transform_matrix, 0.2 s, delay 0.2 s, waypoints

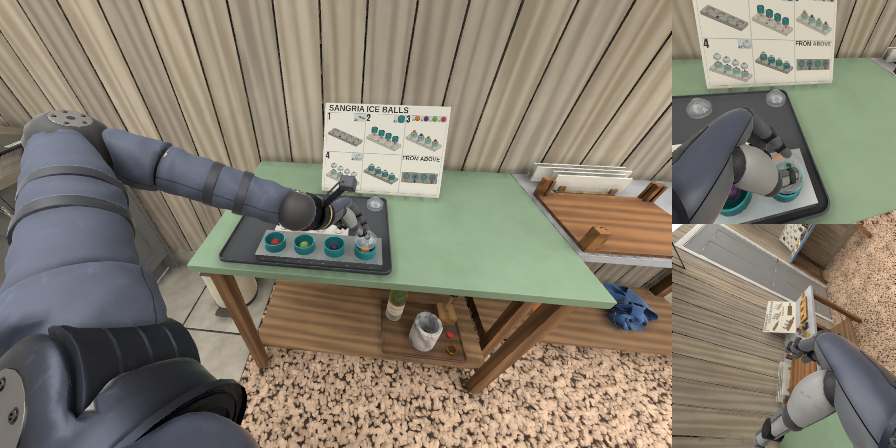R 421 -356 496, 89 45 7, 45 -85 -29, 96, tips 15 -12 123, 21 106 124, 4 106 125, -13 107 122, -28 104 102. L 538 244 103, 35 -56 -75, -85 -53 0, 6, tips 15 -31 125, 16 -59 127, 7 -44 66, -10 -42 59, -22 -41 53. Base. Head 34 41. Camera 120 47 515, 63 42 -65, 56 -83 0
right matrix: 0.067 0.448 0.892 0.421 -0.287 -0.847 0.447 -0.356 0.955 -0.286 0.072 0.496; gripper: 0.096; thumb: 0.015 -0.012 0.123; index: 0.021 0.106 0.124; middle: 0.004 0.106 0.125; ring: -0.013 0.107 0.122; little: -0.028 0.104 0.102
left matrix: 0.399 -0.847 0.350 0.538 -0.637 -0.531 -0.559 0.244 0.660 0.000 -0.752 0.103; gripper: 0.006; thumb: 0.015 -0.031 0.125; index: 0.016 -0.059 0.127; middle: 0.007 -0.044 0.066; ring: -0.010 -0.042 0.059; little: -0.022 -0.041 0.053
base: 0.000 0.000 0.000
head: 0.595 0.710

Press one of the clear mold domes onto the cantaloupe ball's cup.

right matrix: 0.067 0.448 0.891 0.421 -0.287 -0.847 0.447 -0.356 0.955 -0.286 0.072 0.495
left matrix: 0.398 -0.848 0.349 0.537 -0.637 -0.530 -0.560 0.244 0.660 0.001 -0.751 0.096; gripper: 0.000; thumb: 0.016 -0.039 0.123; index: 0.017 -0.049 0.124; little: -0.021 -0.040 0.054
head: 0.585 0.708
